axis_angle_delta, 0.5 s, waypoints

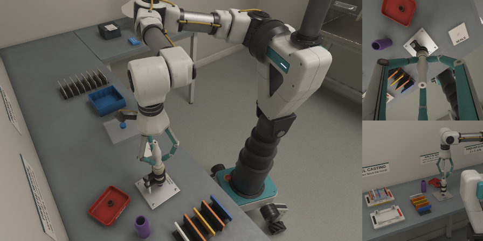R 491 114 169, 0 0 -100, -76 -65 0, 21, tips 0 -17 198, 15 7 198, -14 10 198. Camera 529 512 732, -19 -68 -71, -96 26 1

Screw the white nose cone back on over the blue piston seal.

position: 0.1 0.0 0.0; rotation: 0.00 0.00 -1.00 75.8; gripper: 0.6; thumb: 0.0 1.4 -0.5; index: -1.6 -0.8 -0.6; middle: 1.4 -1.1 -0.5
